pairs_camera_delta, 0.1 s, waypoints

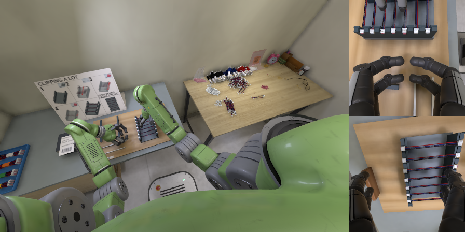R -133 35 738, 1 53 85, -97 22 -13, 126, tips 18 -79 144, 18 79 144, -18 78 144, -18 -79 144. L -303 120 722, 45 25 86, 33 85 -42, 9, tips 18 12 131, 18 -12 131, -18 -12 131, -18 12 131. Base. Camera 730, 0 -53 -85

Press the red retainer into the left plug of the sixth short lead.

R: position x=-41 y=+14 z=-6 rotation rx=+0.1 ry=-2.1 rz=-2.7 thumb thumb_x=+0 thumb_y=+0 thumb_z=+0 index index_x=+0 index_y=+0 index_z=+0 middle middle_x=+0 middle_y=+0 middle_z=+0 ring ring_x=+0 ring_y=+0 ring_z=+0 | L: position x=-46 y=+22 z=-7 rotation rx=+0.4 ry=+0.2 rz=+0.0 grip=+1 index index_x=+0 index_y=+0 index_z=+0 middle middle_x=+0 middle_y=+0 middle_z=+0 ring ring_x=+0 ring_y=+0 ring_z=+0 | base forward=+0 left=+0 turn_left=+0.0
